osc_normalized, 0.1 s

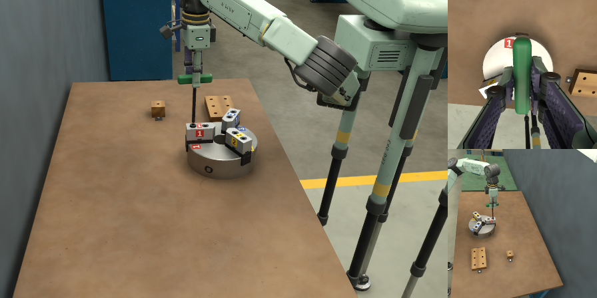R 627 -3 1076, 0 0 -100, 11 -99 0, 17. Base. Camera 745 1013 1544, -16 -82 -55, -99 16 5

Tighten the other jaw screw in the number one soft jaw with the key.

[0.007, -0.005, 0.003, 0.000, 0.000, 0.351, 1.00, 0.000, 0.000, 0.000]
